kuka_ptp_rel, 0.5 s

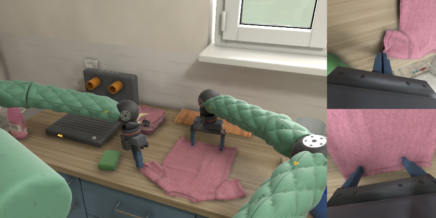R joints 104 27 -107 81 -76 81 -134, 904 -96 14, 0 0 -100, -8 100 0, 110. L joints 112 43 -111 115 -66 68 40, 670 97 27, -11 -24 -96, -40 -88 26, 3. Torso joints 512. Camera -114 -372 744, 80 37 -47, 41 -91 -2

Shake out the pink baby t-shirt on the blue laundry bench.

R: PTP_REL {A1 -0.24, A2 -0.20, A3 0.06, A4 -1.76, A5 0.12, A6 0.30, A7 -0.05}
L: PTP_REL {A1 -0.10, A2 -1.27, A3 -0.41, A4 -2.39, A5 0.73, A6 0.56, A7 -2.60}
L: GRIP(4.5)
